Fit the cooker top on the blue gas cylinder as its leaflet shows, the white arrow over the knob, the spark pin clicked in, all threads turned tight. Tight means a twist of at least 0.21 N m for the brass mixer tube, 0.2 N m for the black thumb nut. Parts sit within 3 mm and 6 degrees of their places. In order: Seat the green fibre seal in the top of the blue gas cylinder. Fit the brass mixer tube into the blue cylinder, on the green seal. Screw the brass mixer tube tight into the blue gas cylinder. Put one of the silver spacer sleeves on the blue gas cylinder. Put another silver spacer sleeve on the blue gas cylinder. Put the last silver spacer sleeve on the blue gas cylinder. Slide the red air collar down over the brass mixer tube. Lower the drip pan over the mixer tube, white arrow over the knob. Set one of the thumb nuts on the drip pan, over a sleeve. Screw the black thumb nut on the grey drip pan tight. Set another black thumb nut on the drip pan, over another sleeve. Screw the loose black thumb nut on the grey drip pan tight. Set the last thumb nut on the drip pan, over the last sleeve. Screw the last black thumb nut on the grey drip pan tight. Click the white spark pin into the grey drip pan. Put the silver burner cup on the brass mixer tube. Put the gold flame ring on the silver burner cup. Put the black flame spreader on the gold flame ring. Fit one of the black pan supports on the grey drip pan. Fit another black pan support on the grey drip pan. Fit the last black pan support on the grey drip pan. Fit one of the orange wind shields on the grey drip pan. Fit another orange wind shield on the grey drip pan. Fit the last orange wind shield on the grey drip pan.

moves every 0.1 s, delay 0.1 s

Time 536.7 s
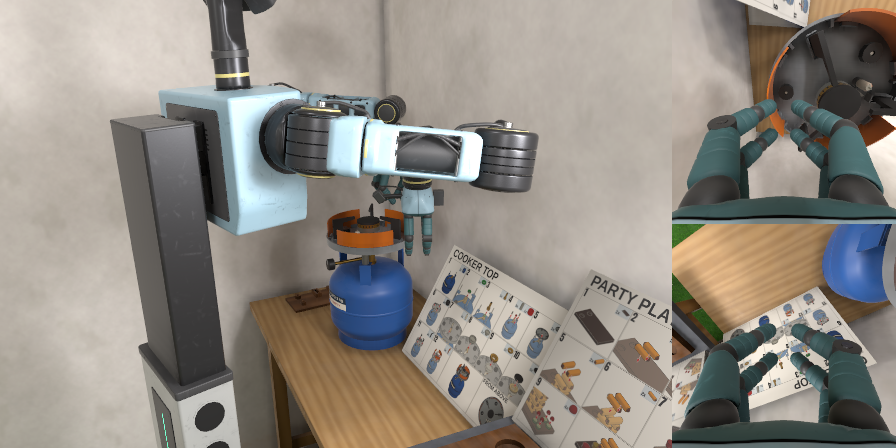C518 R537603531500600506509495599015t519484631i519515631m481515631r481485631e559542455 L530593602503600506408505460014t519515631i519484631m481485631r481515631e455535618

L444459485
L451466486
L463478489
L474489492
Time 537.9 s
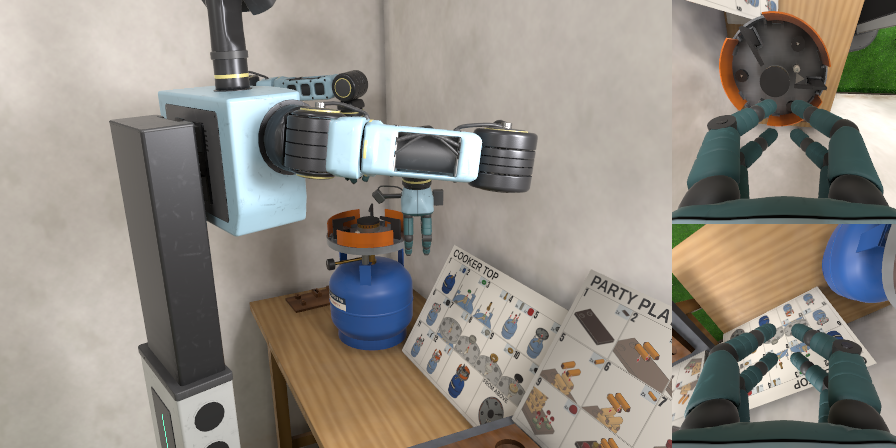C518 R537603531500600505509495599015t519484631i519515631m481515631r481485631e559542455 L508578595502600505408504460014t519515631i519484631m481485631r481515631e437527625

hold
hold
hold
hold
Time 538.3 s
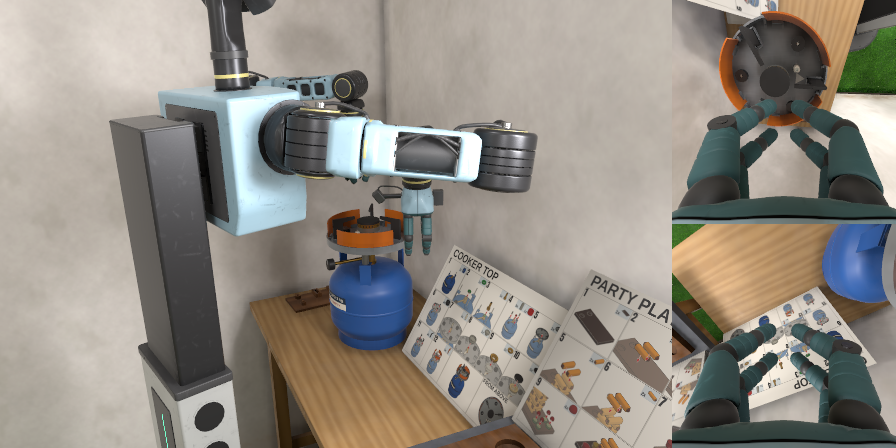C518 R537603531500600505509495599015t519484631i519515631m481515631r481485631e559542455 L508578595502600505408504460014t519515631i519484631m481485631r481515631e437528625

done
